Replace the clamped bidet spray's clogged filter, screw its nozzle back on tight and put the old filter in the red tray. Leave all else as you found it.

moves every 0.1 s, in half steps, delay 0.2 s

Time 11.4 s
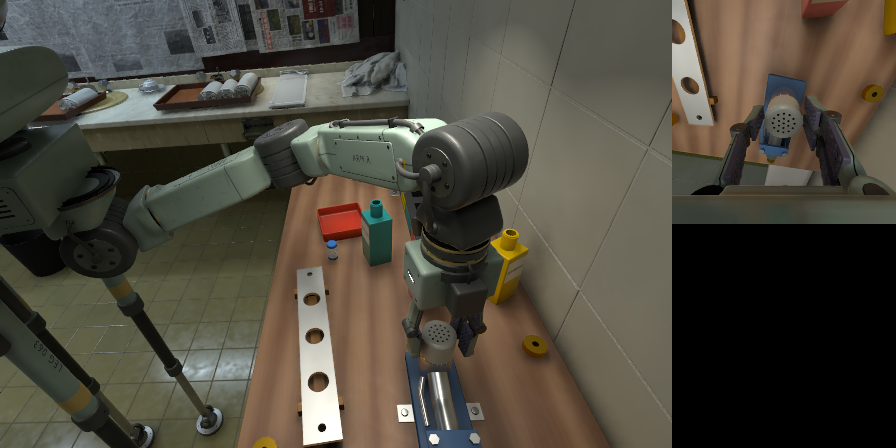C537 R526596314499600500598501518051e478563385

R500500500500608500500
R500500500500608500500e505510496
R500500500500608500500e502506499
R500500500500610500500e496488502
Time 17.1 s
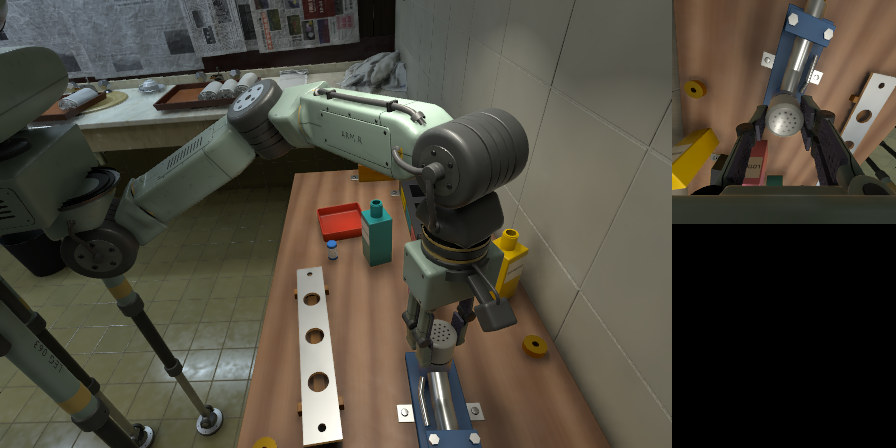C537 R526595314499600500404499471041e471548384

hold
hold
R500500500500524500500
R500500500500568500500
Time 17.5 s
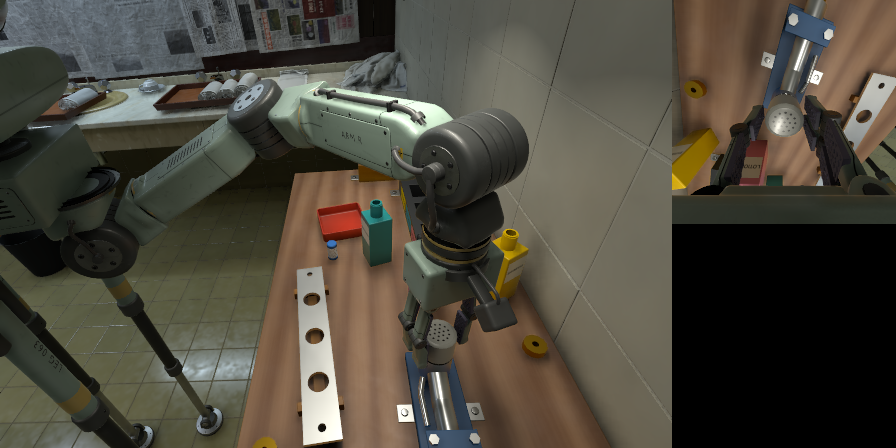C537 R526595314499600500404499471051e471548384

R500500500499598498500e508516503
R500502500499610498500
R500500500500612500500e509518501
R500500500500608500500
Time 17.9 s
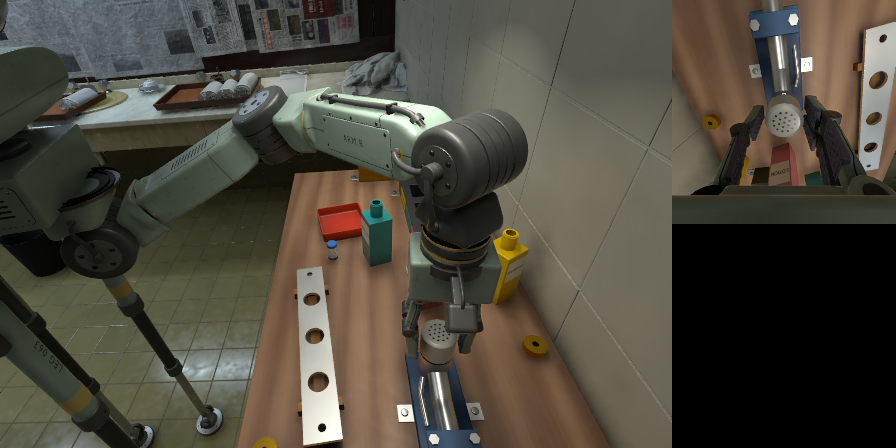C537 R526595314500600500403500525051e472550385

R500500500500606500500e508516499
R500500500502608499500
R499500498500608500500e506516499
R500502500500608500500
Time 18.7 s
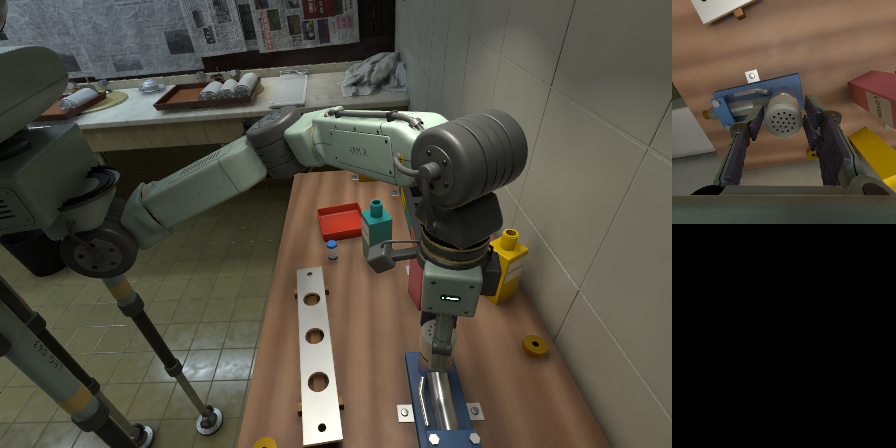C537 R526595314500600500523500597051e476558385

R500500500500608500500
R500500500500608500500e502508499
R500500500500608500500
R500498500499610498500
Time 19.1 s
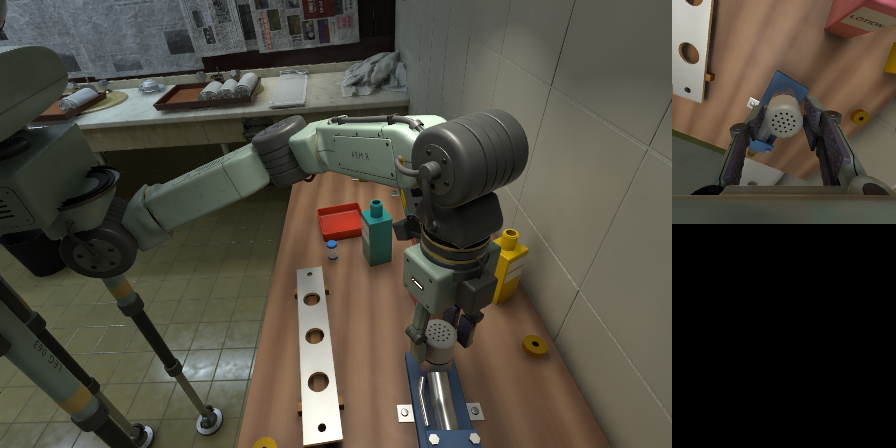C537 R526595314500600500592501539051e477562385

R500500500499610498500e502500499
R500502500502606499500e494484502
R500500500502608499500
R500500500500610500500e502504499
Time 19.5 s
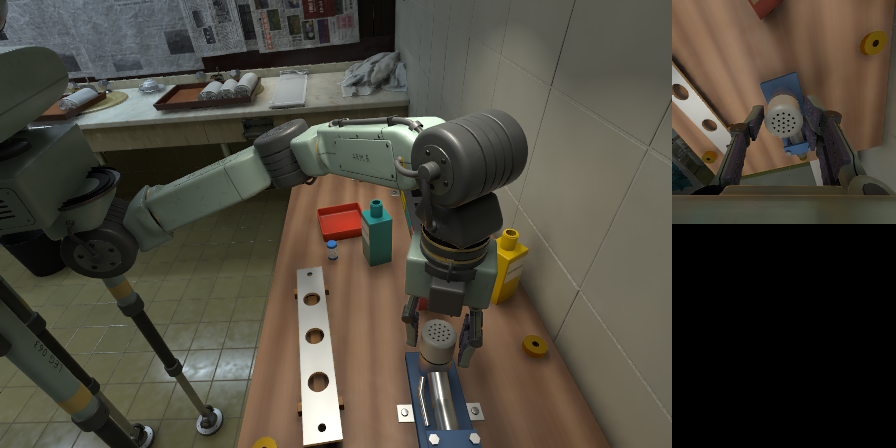C537 R526595314500600500591500458051e478563385

R500500500500608500500
R498500501500608500500e500500500
R500500500500608500500e494488502
R501500502500610500500e498494501
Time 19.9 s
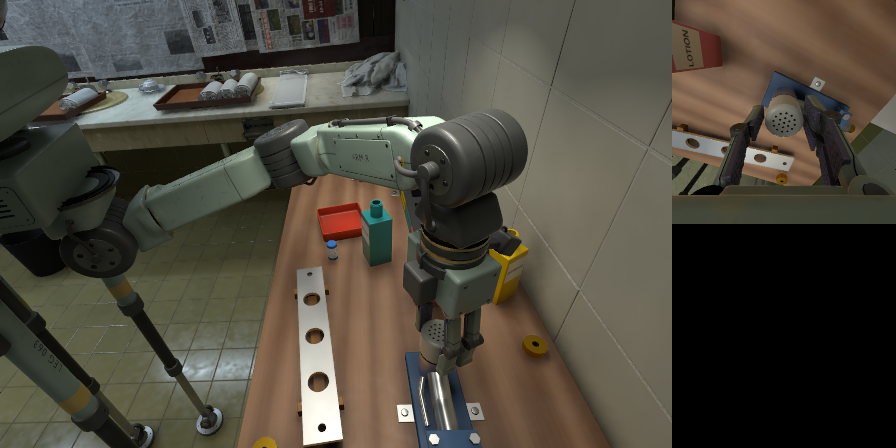C537 R526595314500600500531500405051e478563385

R501500502500610500500e502504499
R500500500500610500500
R500500500500584500500
R499500498500542500500
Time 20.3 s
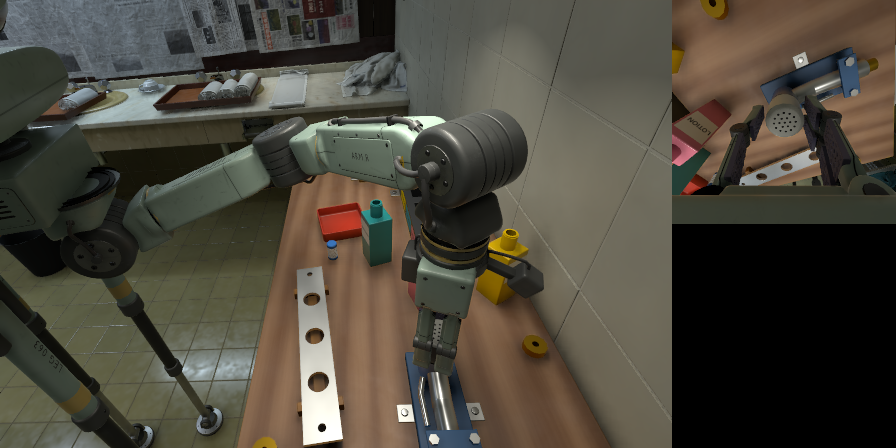C537 R526595314500600500450500413051e477562385

hold
R500500500
R500500500500500500480
hold
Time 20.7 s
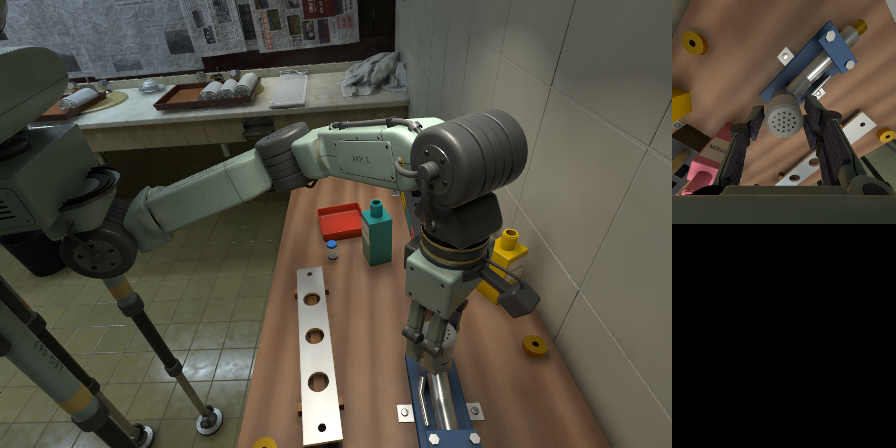C537 R526595314500600500428500431051e478564384

R500500500
hold
hold
hold
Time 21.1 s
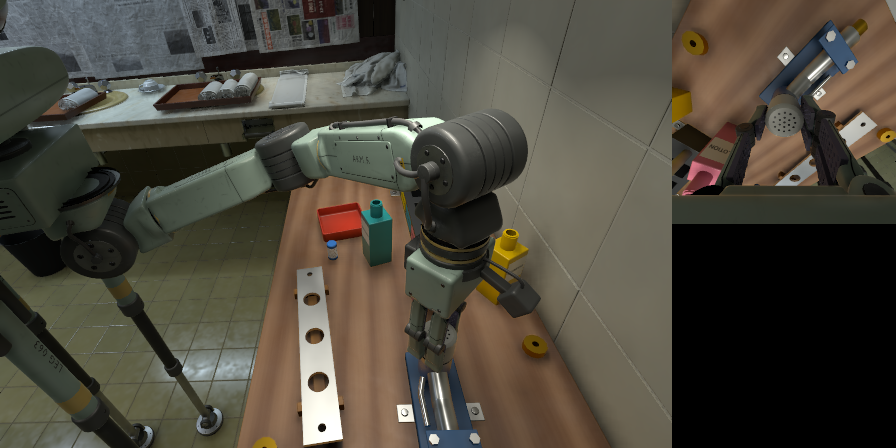C537 R526595314500600500428500431041e478564384

hold
hold
R500500500500474500500e498492501
R500500500500430500500
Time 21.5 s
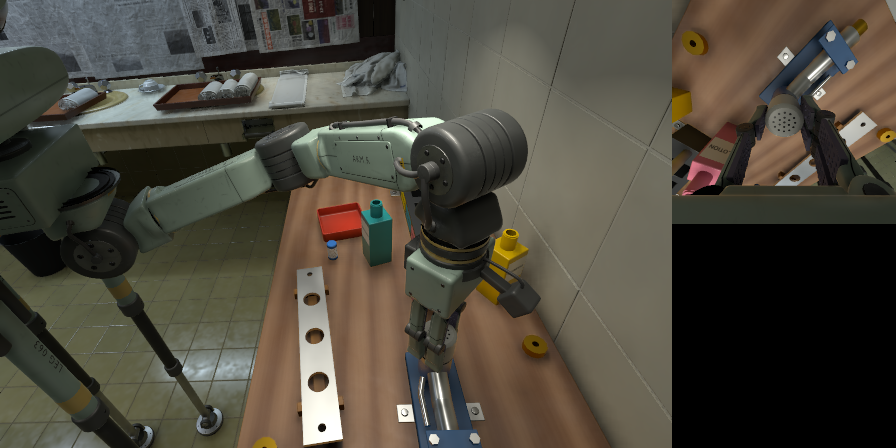C537 R526595314500600500428500431041e478564384

R500500500500402500500e496488502
R500498500500394500500
R500498500500392500500e494484502
R500498500500392500500
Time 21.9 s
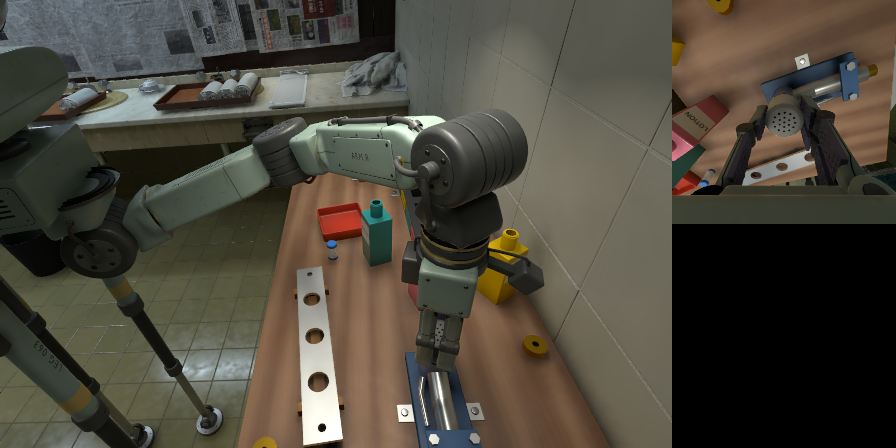C537 R526595314500600500475500403041e477562385

R500498500500390500500e494484501
R500496500500390500500
R500496500500390500500e494482501
R500496500500390500500
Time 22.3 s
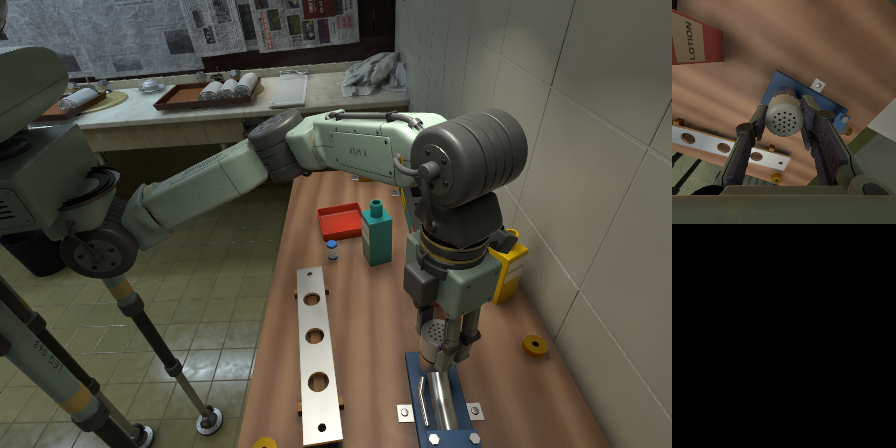C537 R526595314500600500554500416041e476559385

R500496500500390500500e493482499
R501496502500390500500
R501496502500392500500e491480499
R501496502500392500500
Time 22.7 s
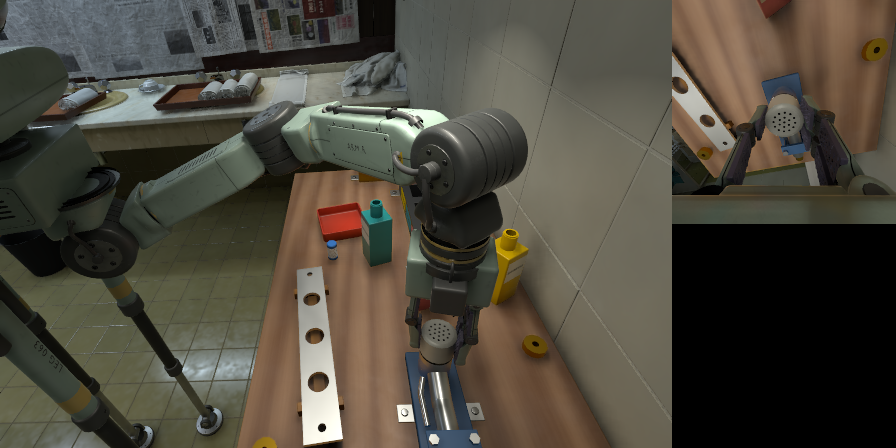C537 R526595314500600500599500484041e475556385

R501496502500390500500e491478499
R501496502500390500500
R501496502500392500500e500498500
R501496502500392500500
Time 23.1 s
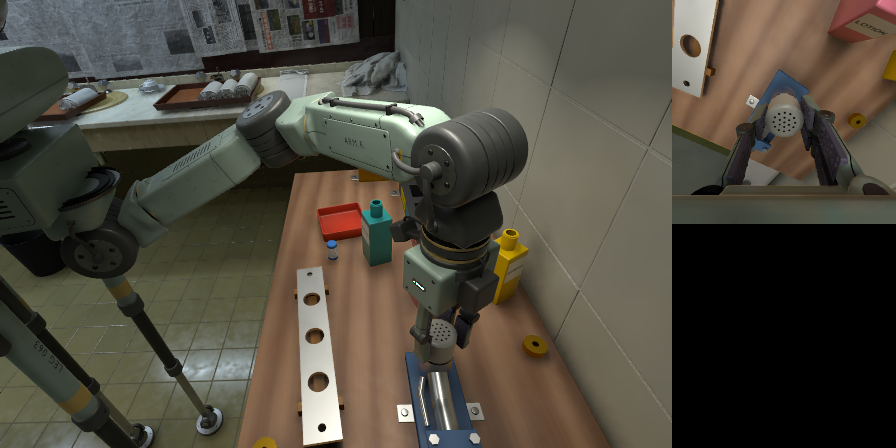C537 R526595314500600500579500562041e473552385

R501496502500388500500
R501496502500390500500e500502500
R501496502500390500500
R501496502500392500500
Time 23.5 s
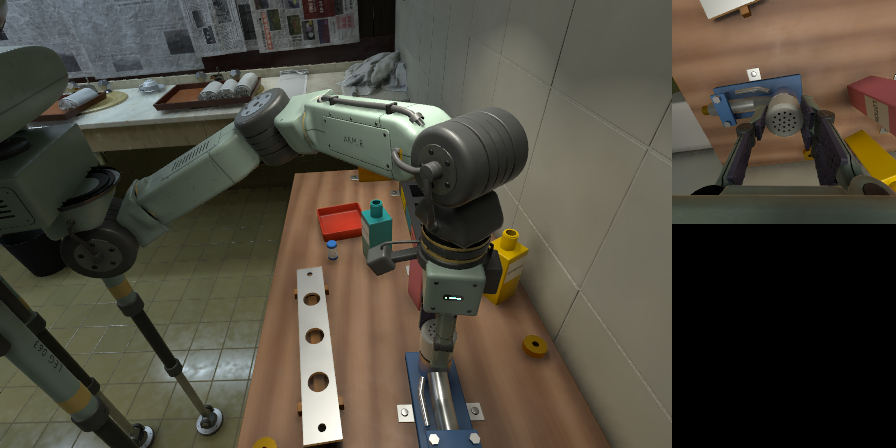C537 R526595314500600500507500600041e473551385

R501496502500392500500e500500500
R498496501500390500500
R500500500500392500500
R500500500500392500500e502504499
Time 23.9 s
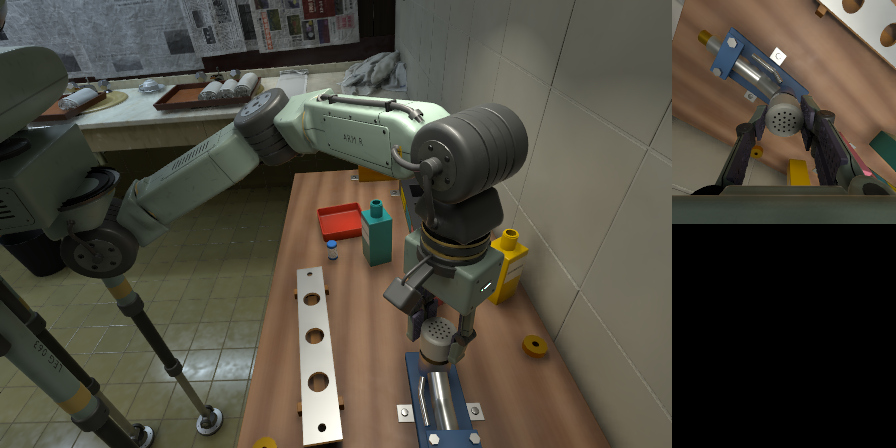C537 R526594314500600500432500573041e473551385

R499500498500392500500
R500502500500390500500
R500500500500418500500e493484499
R500498500500460500500
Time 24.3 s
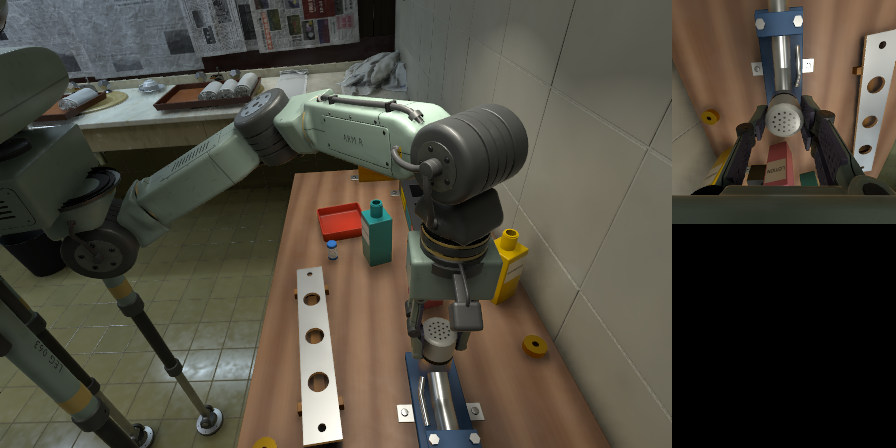C537 R526594314500600500400500498041e473551385

hold
hold
R500480500500506500500
R497460503500512500500
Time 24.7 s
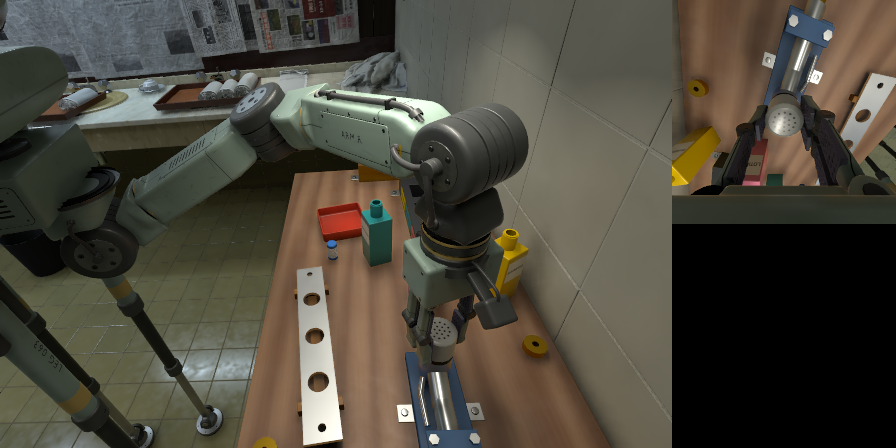C537 R526594314500600500404500471041e472549384

R482456519500514500500
R464468539500512500500
R448488561500512500500e471480575
R439512571501514502500e474504593
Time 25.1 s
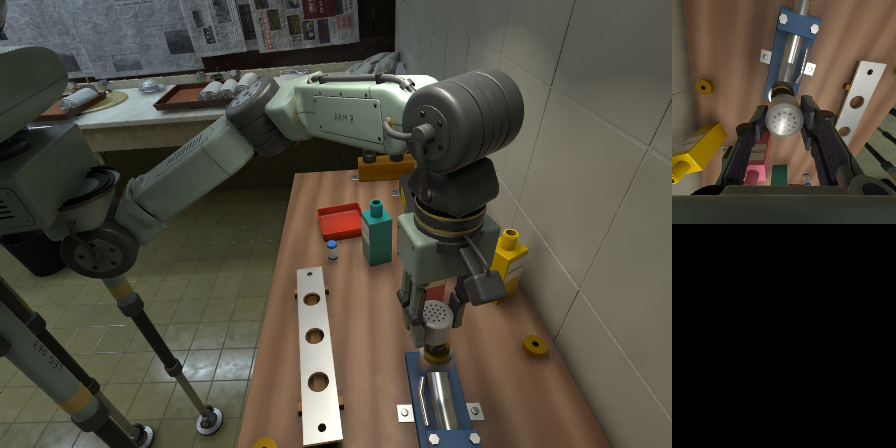C537 R525588316500600500403500478041e471547385

R446548562499514503500e491538586
R464578543499512503500
R480592524501512502500
R489588511501512502508
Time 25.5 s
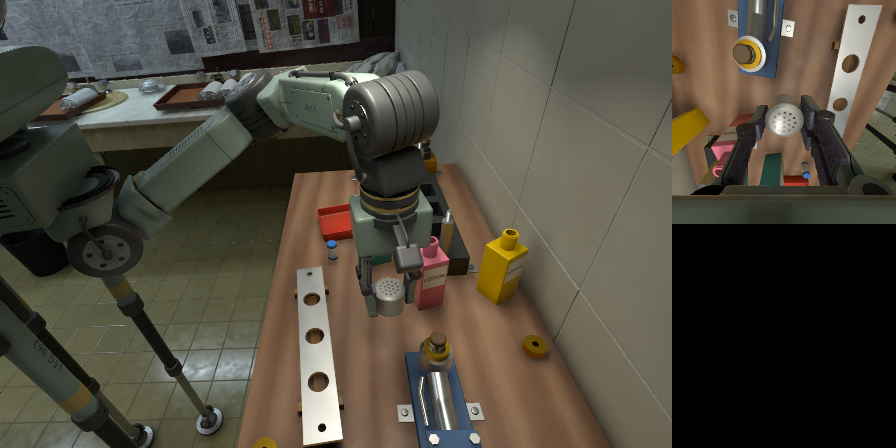C537 R512593330501600499401501489041e466548404

R495570504501514502500
R498548501500514500500
R500530500500512500500e501510506
R500516500500512500500
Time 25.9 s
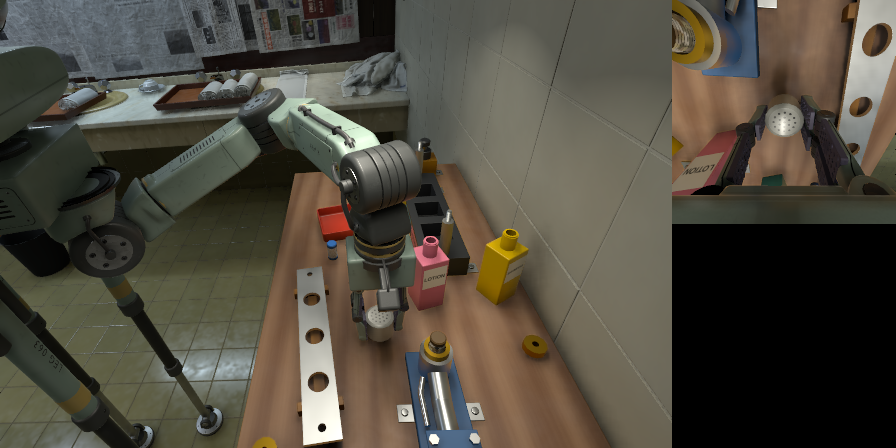C537 R510610332500600500400500499041e467558411

R500506500
R500504500500502500507
hold
hold
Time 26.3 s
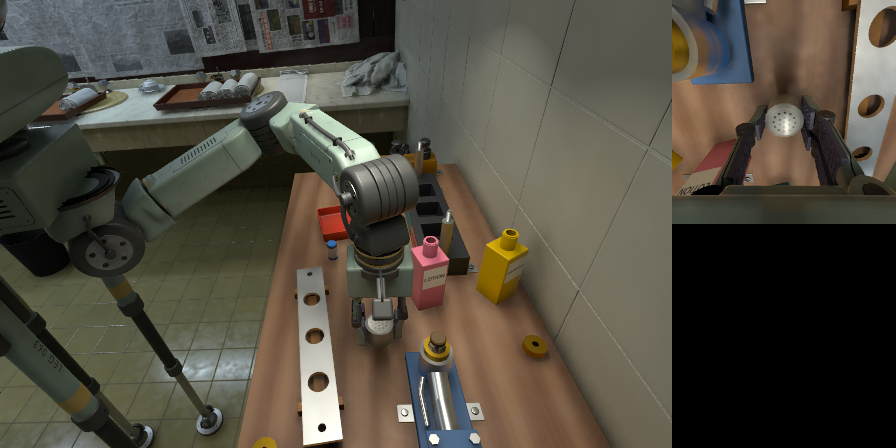C537 R510613332500600500400500505041e467560412

hold
hold
R501504502500500500513
hold
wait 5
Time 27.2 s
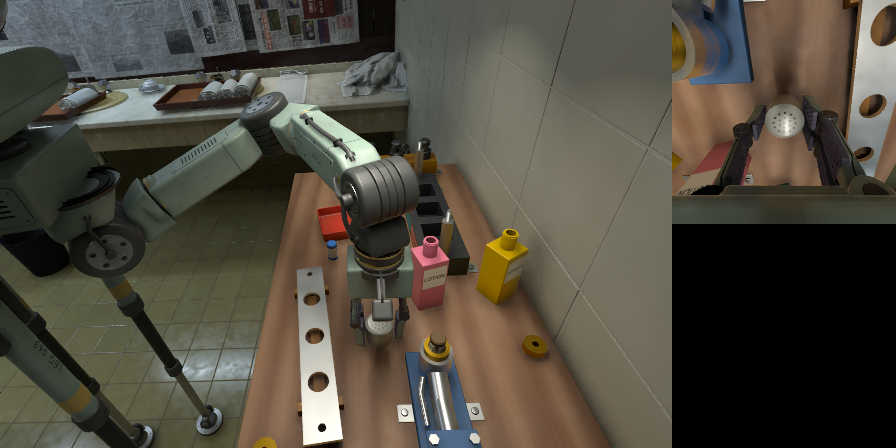C537 R510613333500600500400500506049e467560412

hold
R500486500
R500462500
R501434497
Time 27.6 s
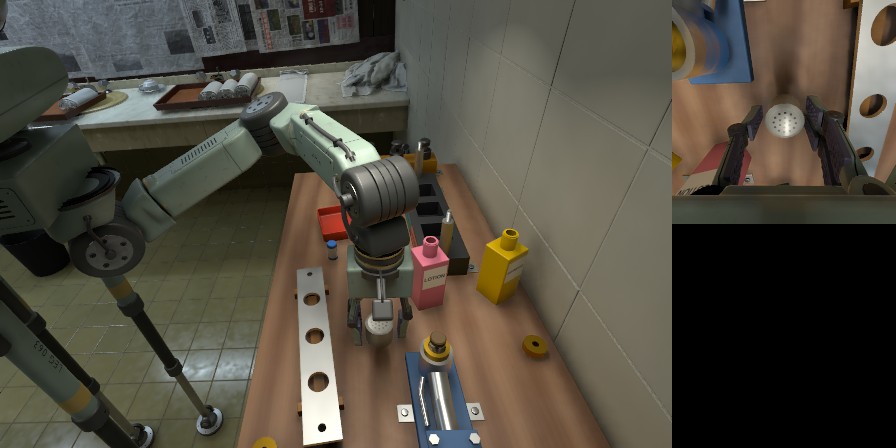C537 R510613333500600500400500505054e467560412

R504412494
R513400484500500500484e497454462
R524402470e503454445
R540422455
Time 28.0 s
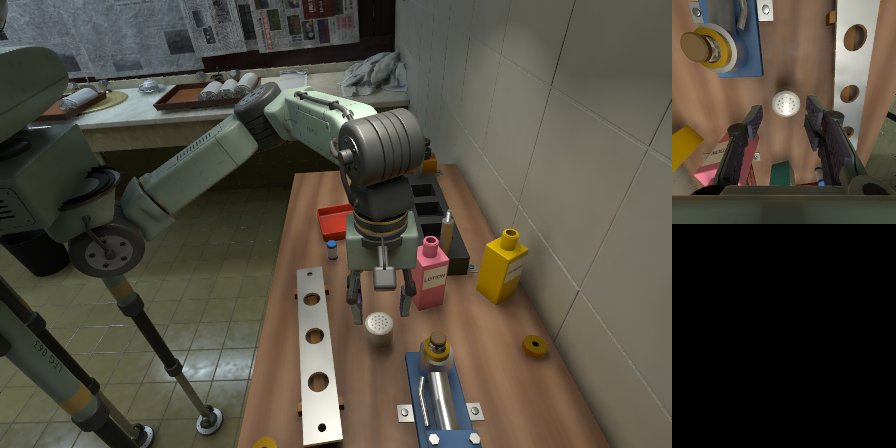C537 R510600332500600500400500505054e466555410

R555448435
R558492432
R550540444
R533564464
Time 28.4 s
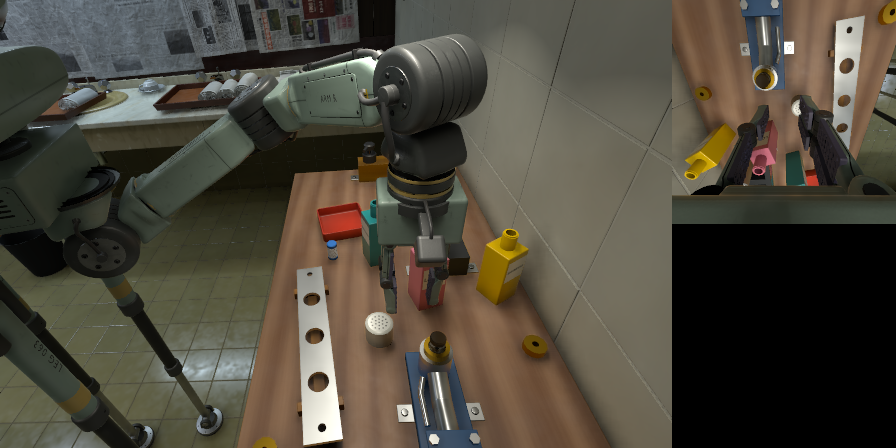C537 R521582320500600500400500506038e469548393

R513560486e510522498
R503542497
R500518500
R500506500
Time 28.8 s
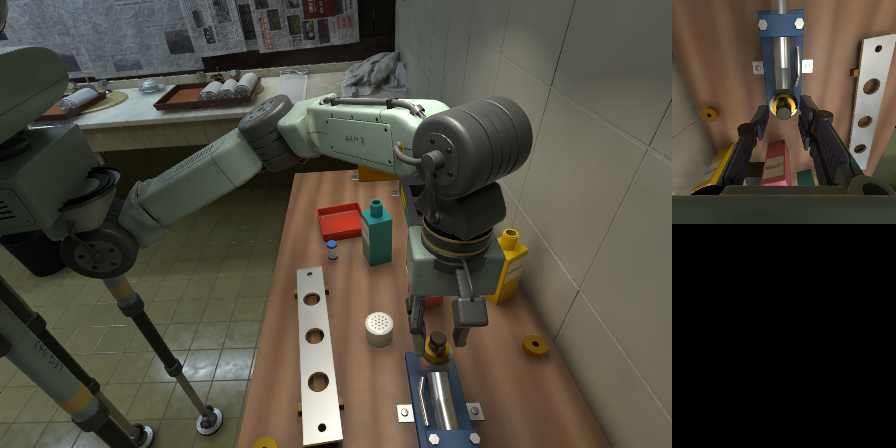C537 R526593314500600500400500505038e474553384

hold
R500500500500500500478
hold
hold
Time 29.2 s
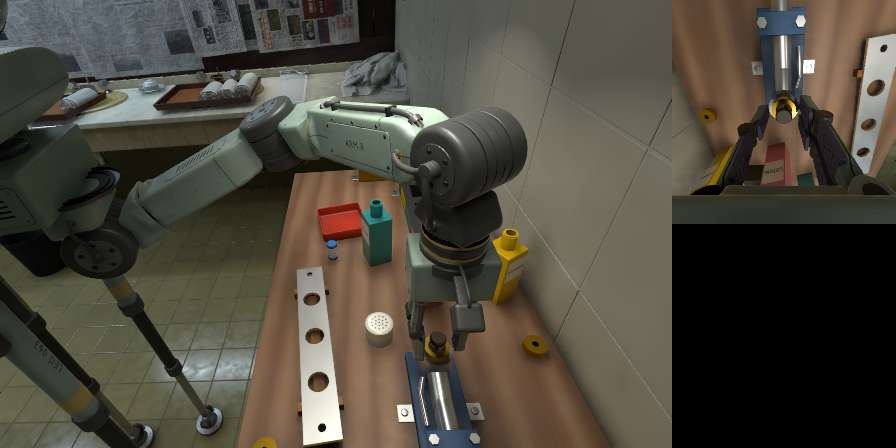C537 R526595314500600500400500505038e474554385

hold
hold
R500500500500500500496
hold
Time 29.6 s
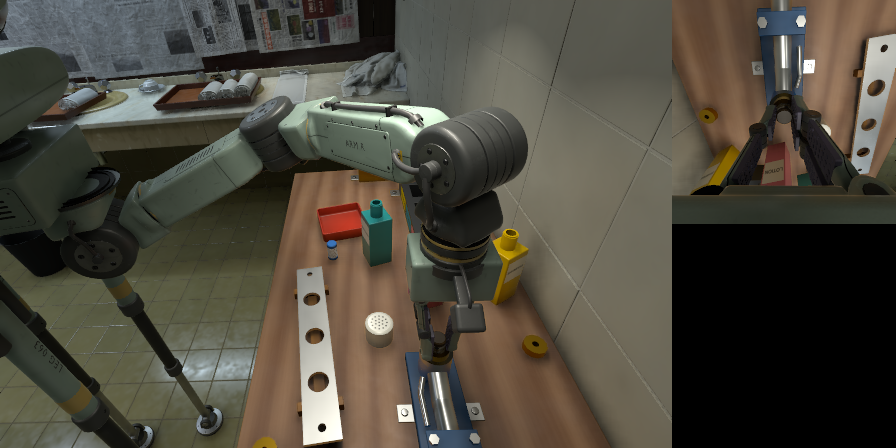C537 R526595314500600500400500505018e474554385

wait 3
R500482500
R500464500
R498448501
R496444506
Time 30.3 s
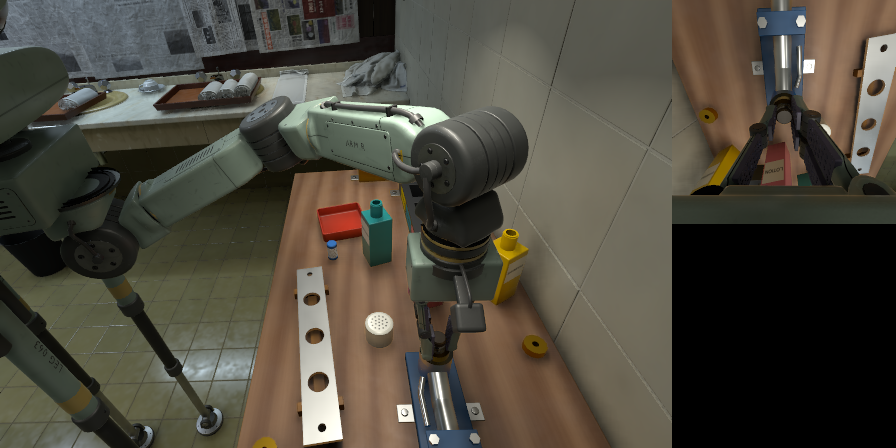C537 R526594314500600500400500505018e474554385

R491442530e484470513
R485444556e477468538
R478452577e474474561
R474466587e470482573
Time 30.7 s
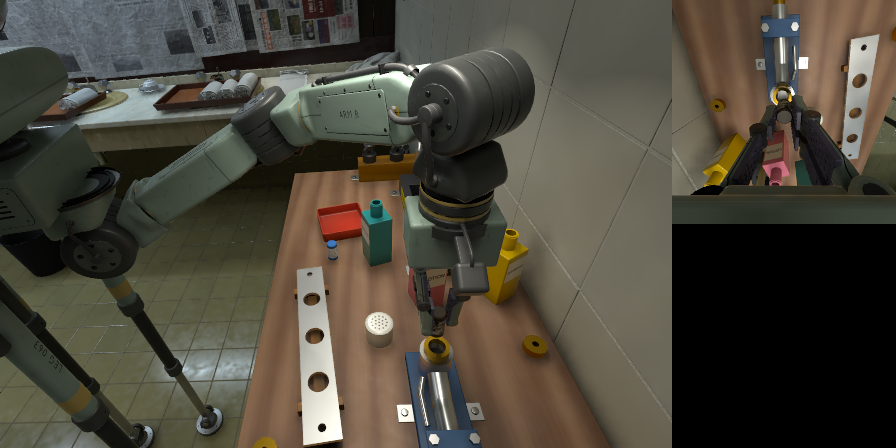C537 R525582317500600500400500505018e472549384

R471476595e465488582
R469482600e462494584
R469486600e458498581
R470492598e458502576
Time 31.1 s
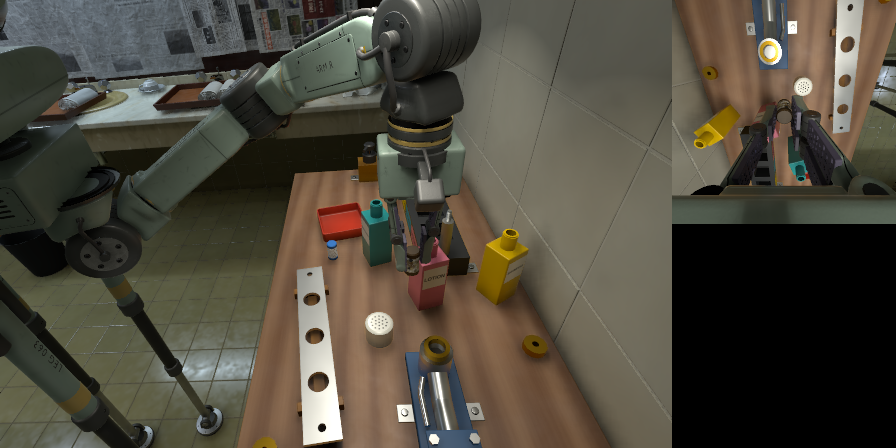C537 R520574335501600500400501505018e465544400

R470494599e455504573
R471496601e452508570
R471498601e450510567
R470498599e449512563
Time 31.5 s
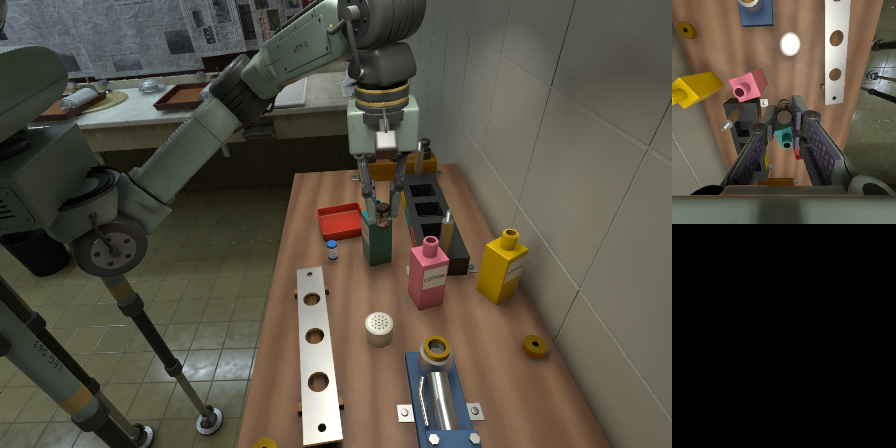C537 R514571354501600500400501505018e455544418

R470502598e449514559
R470508598e446520558
R472520597e447524555
R473536590
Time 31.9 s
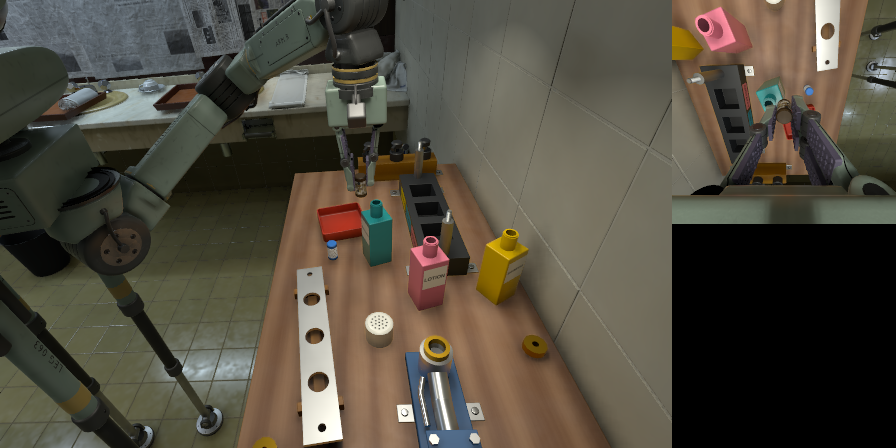C537 R507571376501600500400501505018e443547432

R477556579e442528548
R482572564e441518540
R486584545e458528533
R490588528e473542529
